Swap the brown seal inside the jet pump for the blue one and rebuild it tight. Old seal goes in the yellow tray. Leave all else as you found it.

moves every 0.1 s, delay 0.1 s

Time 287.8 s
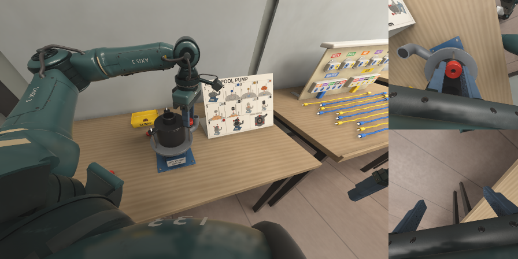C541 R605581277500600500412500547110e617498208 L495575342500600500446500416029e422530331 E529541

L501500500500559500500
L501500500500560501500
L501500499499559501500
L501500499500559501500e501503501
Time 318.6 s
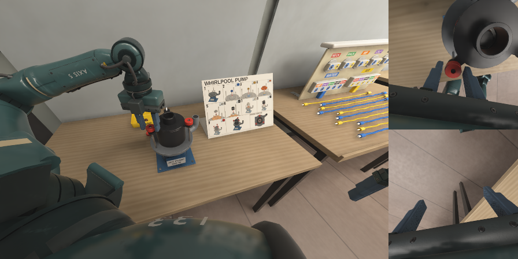C541 R605581277500600500412500547110e617498208 L464575333500600500600500509039e394539312 E529541

L500500500501441500500
L500500500500445500477
L500500500500466500500
L500500500500488500500
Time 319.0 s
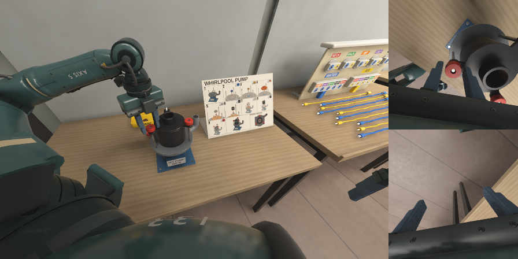C541 R605581277500600501412500547110e617498208 L464575333500600500566500575033e394539312 E529541

hold
L500500500500504500500
L500500500500525500500e500497499
L500500500500547500500
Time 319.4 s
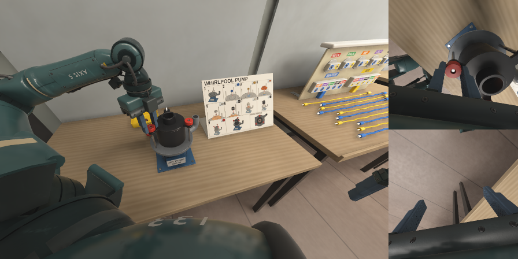C541 R605581277500600500412500547110e617498208 L464575333500600500559500581028e394539312 E529541

L500500500500557500500
L500500500500560500500
L500500500500559500500
L500500500499559500500
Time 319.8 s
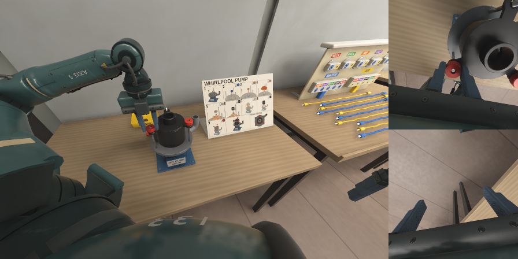C541 R605581277500600500412500547110e617498208 L464575333500600500599500515028e394539312 E529541

L500500500499559500500
L500500500500559500500e500498499
L500500500500559500500
L500500500500559500500
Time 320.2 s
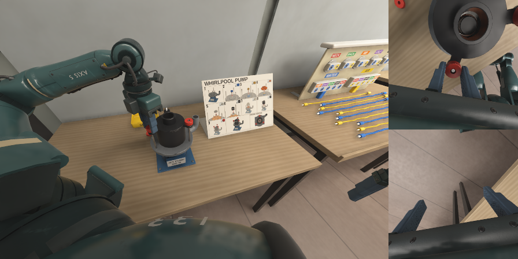C541 R605581277500600500412500547110e617498208 L464575333500600500573500432028e394539312 E529541

L500500500500560500500
L500500500500560500500
L500500500500558500500
L500500500500558500500
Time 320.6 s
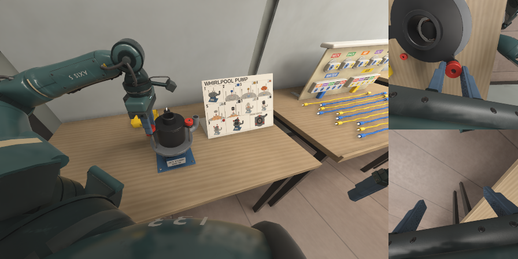C541 R605581277500600500412500547110e617498208 L464575333500600500492500400028e394539312 E529541

L500500500500559501500e500499500
L500500500500560501500
L500500500499559500500
L500500500499559501500
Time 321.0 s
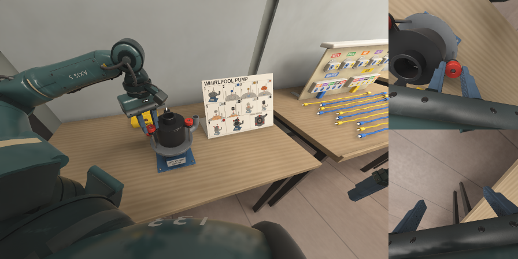C541 R605581277500600500412500547110e617498208 L464575333500600500412500452028e394540312 E529541

L500500500500560501500
L500500500500562500500e500498499
L500500500500561500500
L500500500500557500500
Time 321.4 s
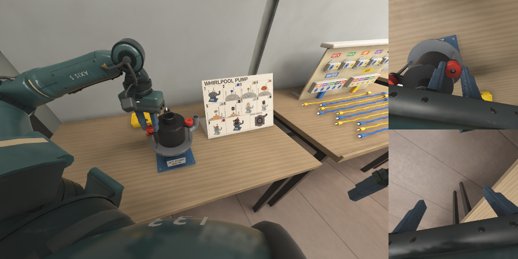C541 R605581277500600501412500547110e617498208 L464575333500600500404500527030e394540312 E529541

L500500500500535500500
L500500500500515500500
hold
hold
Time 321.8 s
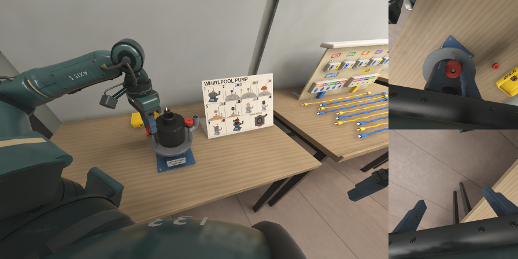C541 R605581277500600500412500547110e617498208 L464576333500600500431500573029e394540312 E529541

L500500500500501501515
hold
hold
hold
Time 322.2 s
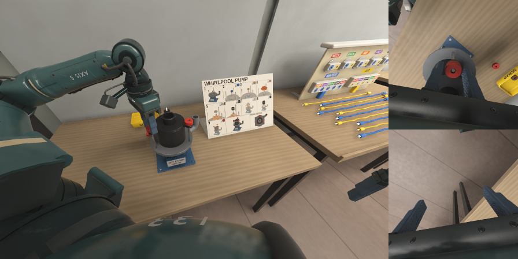C541 R605581277500600500412500547110e617498208 L464576333500600500432500573044e394540312 E529541

L499498500500499500500
L499488500500495500500
L498478504500489500500
L493483516500474500500
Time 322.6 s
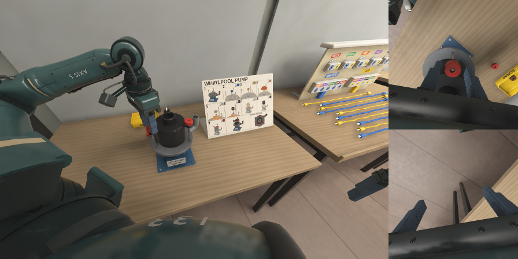C541 R605581277500600500412500547110e617498208 L463572333500600500428499569044e395539313 E529541

L485496529500460500503
L479511539500454500500
L477522543500452500500
L476529544501452500500
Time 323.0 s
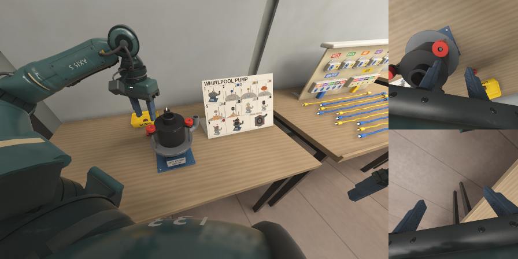C541 R605581277500600501412500547110e617498208 L458571344500600500403500526047e394540312 E529541

L477532543501452500500
L478535541501452500500e502502501
L480537539501453500500e505502504
L481540537501453500500e506504506
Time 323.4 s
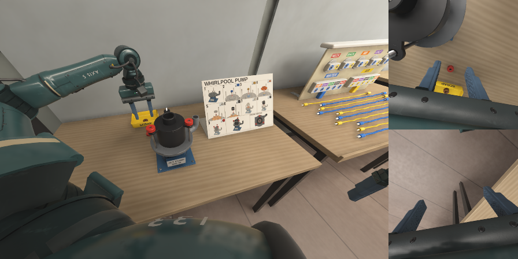C541 R605582277500600501412500547110e617498208 L446587364500600499415500447047e395542313 E529541

L482544534501453501500e508505509
L485547530501453501500
L487549526501452500500
L491546518501452500500
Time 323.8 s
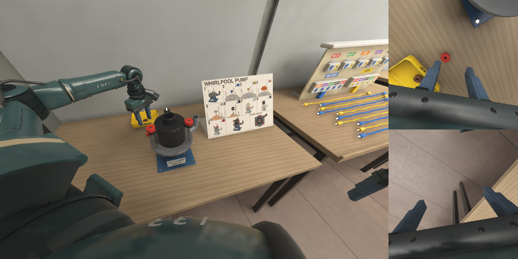C541 R605581277500600501412500547110e617498208 L439606379500600499472499404047e399545317 E529541

L496538510502456500500
L499523504502473500500
L500508501501491500500
L501500500500499500500
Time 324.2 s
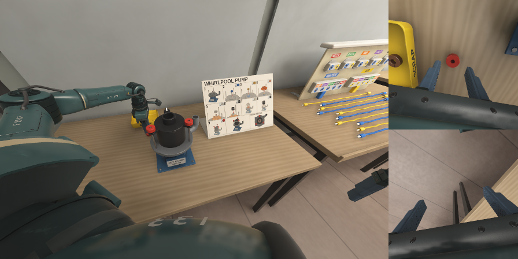C541 R605581277500600500412500547110e617498208 L436619383500600500523500403047e401548319 E529541

hold
L500501500
L500510500
L500519500
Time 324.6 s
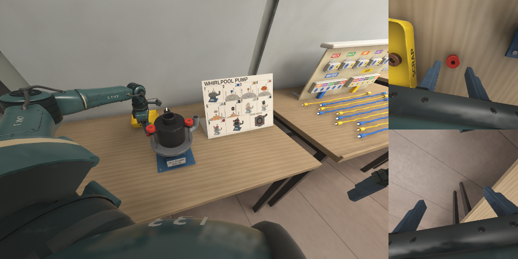C541 R605581277500600501412500547110e617498208 L436620383500600500523500403047e401548319 E529541

L500521501
L500517500500500500469
L500510500
hold
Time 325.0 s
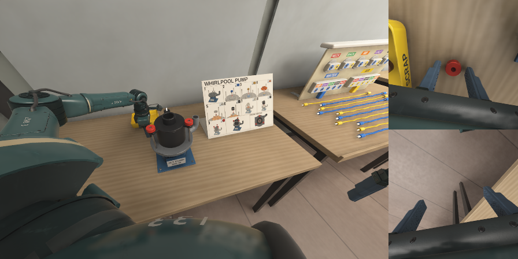C541 R605581277500600500412500547110e617498208 L437628383500600500523500403042e403550320 E529541

hold
hold
hold
L500498500500498500500
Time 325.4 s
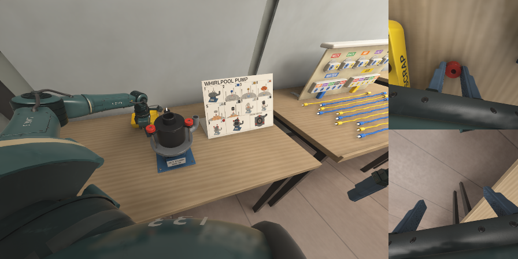C541 R605581277500600500412500547110e617498208 L436628383500600500523500403028e403550320 E529541

L501487500500488500500
L502474499500475500500
L504465498501465500500
L506461497500459500500
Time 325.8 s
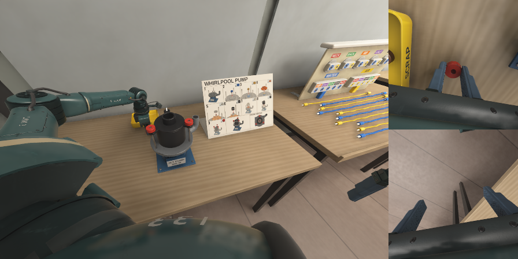C541 R605581277500600500412500547110e617498208 L437621382500600500548500412028e401548319 E529541

Re500501500 L508460496500457500500e497488498
L511461494500456500500
L514461492500455500500
L516463491500456500500
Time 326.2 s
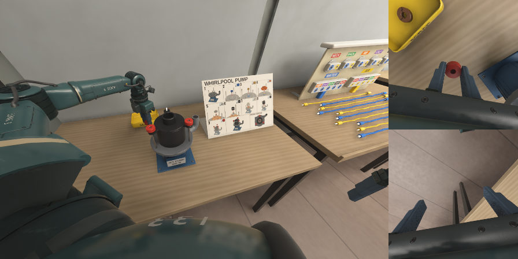C541 R605581277500600500412500547110e617498208 L441603380500600500591500459028e400543318 E529541

L518464491500456500500
L519465490500456500500
L521466489500455500500
L523467488500455500500
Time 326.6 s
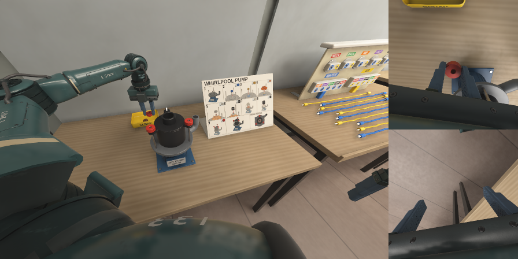C541 R605581277500600500412500547110e617498208 L449587376500600501597500524028e401540320 E529541

L525469488500455500500e510487507
L526470487500455500500e511488508
L527472485500456500500e512490508
L528477485500456499500e514490509
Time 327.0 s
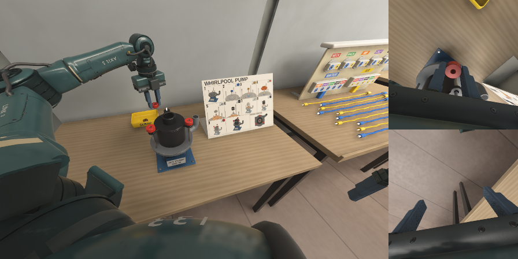C541 R605581277500600501412500547110e617498208 L460574370500600501561500580028e406536323 E529541

L527484486500455499500e513492508
L522492488500458500500e510494506
L513498493499474500500
hold
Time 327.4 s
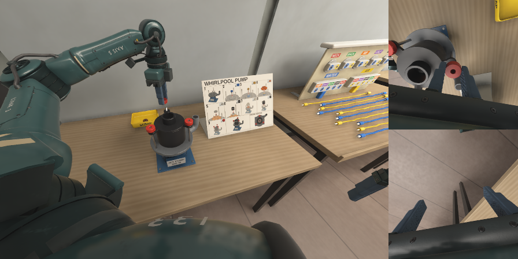C541 R605581277500600501412500547110e617498208 L470567365500600501508499600028e410533326 E529541

L500501500500498500500
hold
hold
L499505500
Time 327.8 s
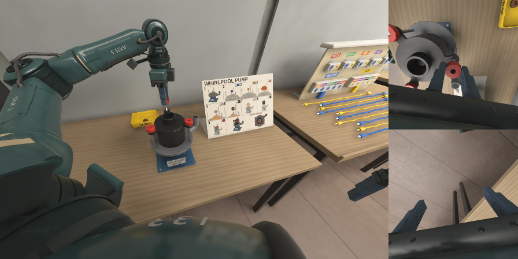C541 R605581277500600500412500547110e617498208 L471568365500600500499500600028e411533326 E529541

L499511500
L499512501
L500511500
L500511500
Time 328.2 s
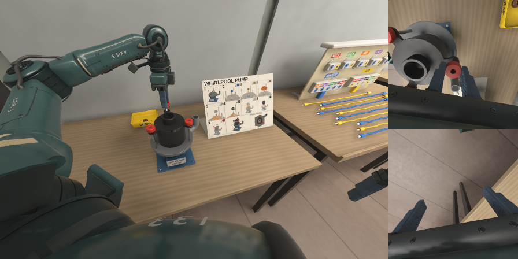C541 R605581277500600500412500547110e617498208 L471572365499600500499500600028e410535326 E529541

L500511500500504499500
L500507500500524499500
L500503500500544500500
L500503500500553501500
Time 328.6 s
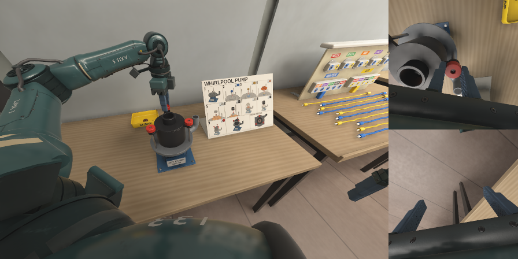C541 R605581277500600501412500547110e617498208 L471575365501600500523500597028e409536326 E529541

L500503500500556501500
L500503500500556500500e499499499
L500503500499556500500
L500503500499556501500
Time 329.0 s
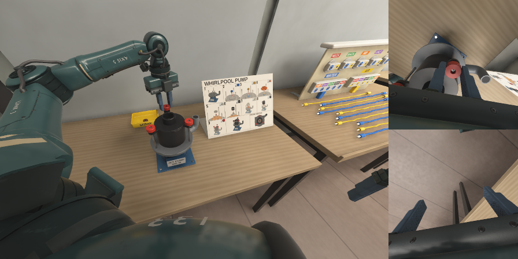C541 R605581277500600500412500547110e617498208 L471574365501600500587499549028e409536326 E529541

L500503499500557501500
L500503499500556500500
L500503499499556501500
L499503499499555501500
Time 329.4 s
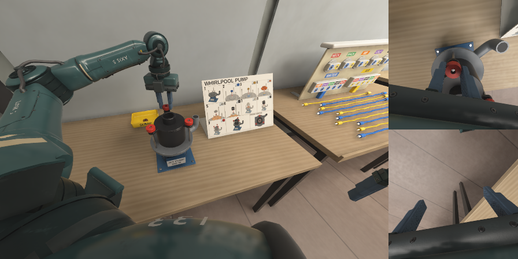C541 R605581277500600501412500547110e617498208 L471574365501600501595500468028e410537326 E529541

L499503500499556501500e500499500
L499502500499556501500
L499502500500556501500
L499502500500556501500
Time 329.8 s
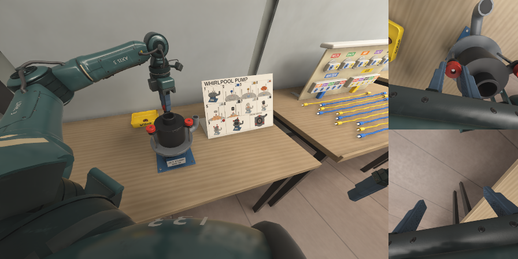C541 R605581277500600501412500547110e617498208 L471575365501600500550500413028e410537326 E529541

L499502500499555501500
L499502500500555501500
L499502500500556501500e499499499
L499502500499557501500
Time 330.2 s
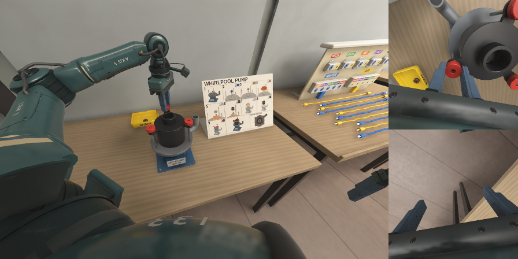C541 R605581277500600500412500547110e617498208 L471575365500600500459500409028e410538326 E529541

L499502500500556501500
L499502500500556500500
L499502500499555501500
L499502500500556501500e500499500
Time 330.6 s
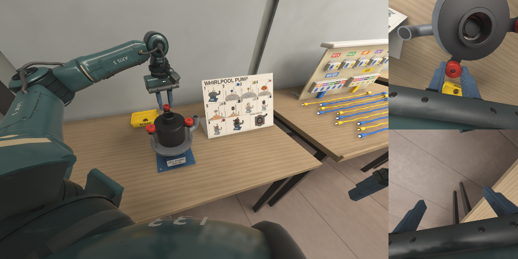C541 R605581277500600501412500547110e617498208 L471574365500600500405501470028e410538326 E529541

L500502500500556501500
L500502500499555501500
L500502500499552501500
L500502500500533501500
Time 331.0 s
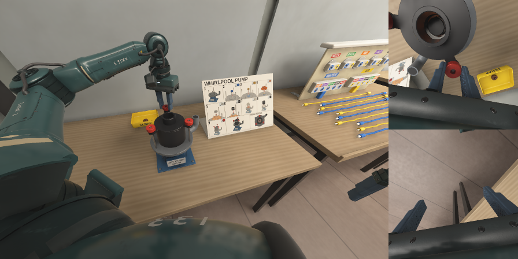C541 R605581277500600501412500547110e617498208 L471575365501600500413500549028e410538326 E529541

hold
hold
L500502500500501501500
hold
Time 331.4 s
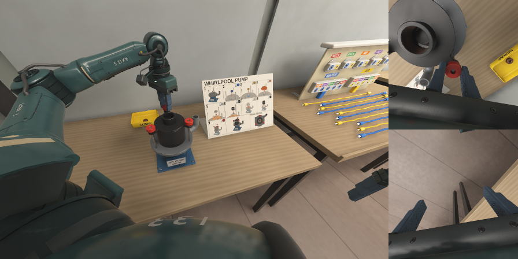C541 R605581277500600501412500547110e617498208 L471575365501600500424500565028e410539326 E529541

hold
L500502500500500501511
hold
hold
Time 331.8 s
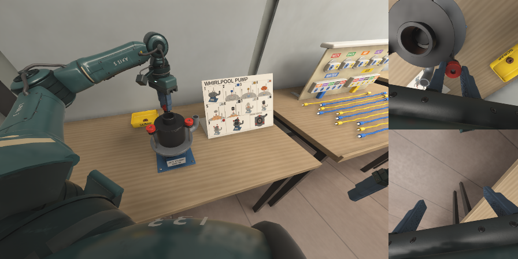C541 R605581277500600501412500547110e617498208 L471575365500600500424500565033e410539326 E529541

hold
L500499500500496500500
L500499501500475500500
L500499501500453500500e499497499
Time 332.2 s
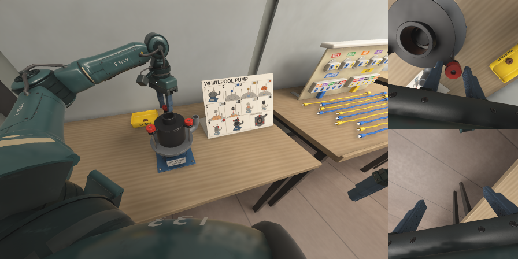C541 R605581277500600500412500547110e617498208 L471575365500600500420500560039e410539326 E529541

L500500500500443500500
L500500499500441500500
L500500500501441500500
L500500500501441500500
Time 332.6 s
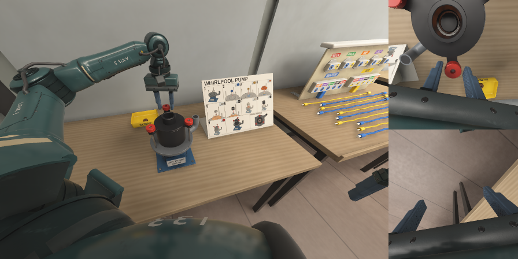C541 R605581277500600500412500547110e617498208 L471575365500600500400500491039e410538326 E529541

L500500500500441500500e499496499
L500500500500441500500
L500500500501440500500
L500500500501441500500
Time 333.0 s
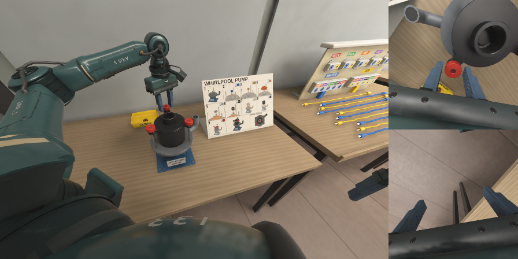C541 R605581277500600501412500547110e617498208 L471575365500600500455500411039e410537326 E529541

L500500500500440499500
L500500500500440499500
L500500500500441500500e499497499
L500500500500441500500
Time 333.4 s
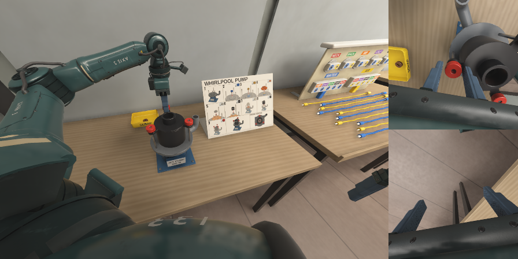C541 R605581277500600500412500547110e617498208 L471575365500600500542500409039e410537326 E529541

L500500500501442500500
L500500500501441501500
L500499500500440500500
L500499500500441500500e499497499
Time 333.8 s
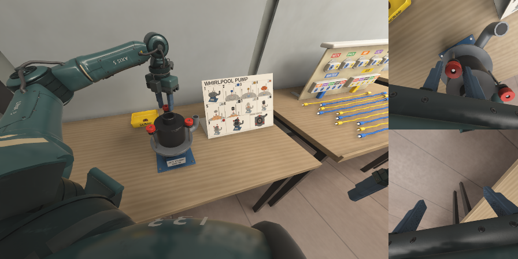C541 R605581277500600500412500547110e617498208 L471575365500600500597500476039e410537326 E529541

L500500500500441500500
L500500500500441500500
L500500500500441500500
L500500500501445500477
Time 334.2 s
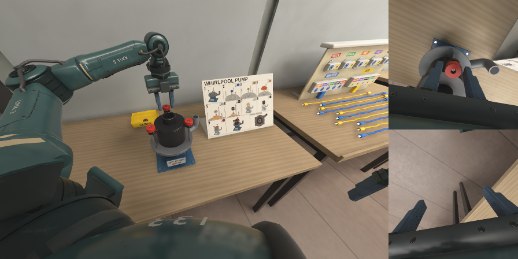C541 R605581277500600501412500547110e617498208 L471575365500600500586500551039e410536326 E529541

L500500500501465500500
L500500500500488500500
hold
L500500500500504500500
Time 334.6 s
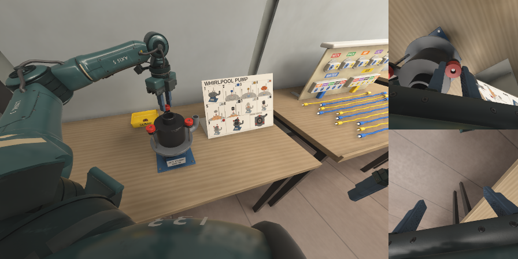C541 R605581277500600500412500547110e617498208 L471575365500600500548500588029e410536326 E529541

L500500500500525500500e499497499
L500500500499547500500
L500500500499557500500
L500500500500559500500
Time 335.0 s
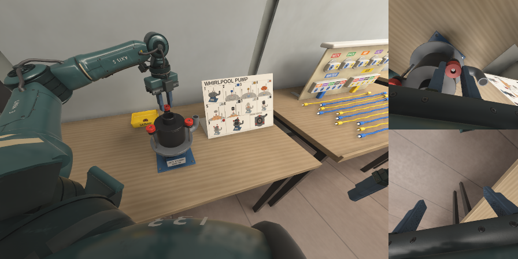C541 R605581277500600501412500547110e617498208 L471575365500600500583500556029e409536326 E529541

L500500500500559501500
L500500500499559501500
L500500500499560501500e500499500
L500500500500560501500
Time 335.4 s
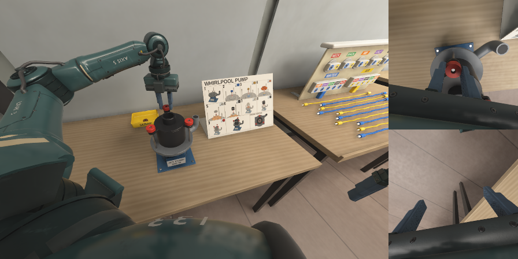C541 R605581277500600500412500547110e617498208 L471575365500600500596500471029e410537326 E529541

L500500500500560500500
L500500500500559500500
L500500500500559500500
L500500500500560500500e499498499
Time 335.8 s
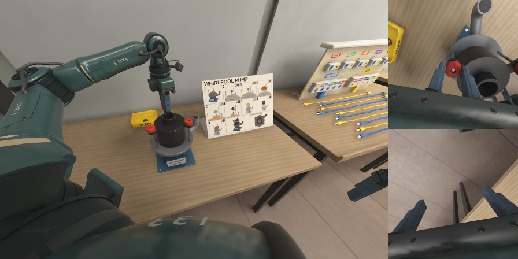C541 R605582277500600500412500547110e617498208 L471575365500600500537500407029e410538326 E529541

L500500500500559501500
L500500500500560501500
L500500500500559500500
L500500500499560500500
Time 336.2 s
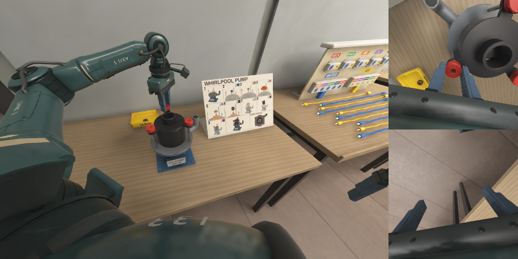C541 R605581277500600500412500547110e617498208 L471575365500600500450500413029e410538326 E529541

L500500500499560500500
L500500500500559500500e500500500
L500500500500559501500
L500500500499560501500
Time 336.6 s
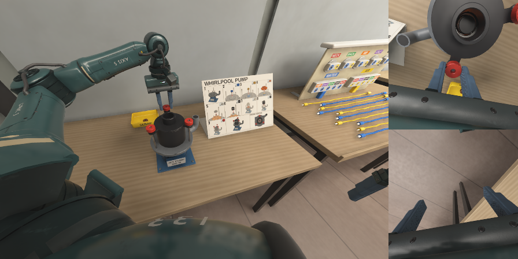C541 R605581277500600501412500547110e617498208 L471575365500600500401500484029e410538326 E529541

L500500500499559501500
L500500500500555501500e500499500
L500500500500535500500
hold
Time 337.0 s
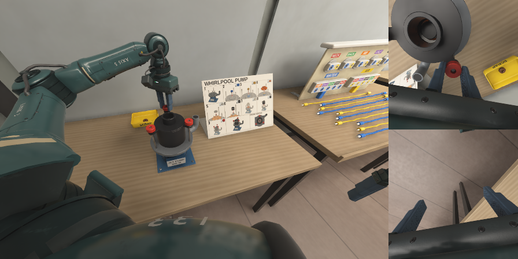C541 R605581277500600501412500547110e617498208 L471575365500600500421500562029e410539326 E529541

L500500500500502501500
hold
L500500500500500500510
hold
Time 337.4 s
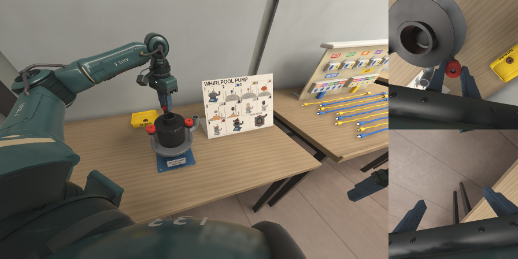C541 R605582277500600500412500547110e617498208 L471575365500600500424500565029e410539326 E529541

hold
hold
L500500500500496500500
L500500500500475500500
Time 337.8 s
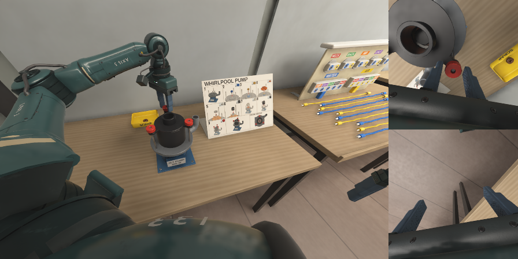C541 R605582277500600500412500547110e617498208 L471575365500600500424500565039e410539326 E529541

L500500500500453500500
L500500500500443500500
L500500500500441500500e499498499
L499500500500441500500
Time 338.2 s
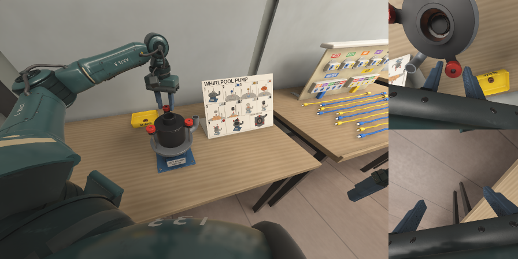C541 R605582277500600500412500547110e617498208 L471575365500600500400500501039e410538326 E529541

L500500500500441500500
L500500500500441500500
L500500500500441500500e499496499
L500500500501441500500
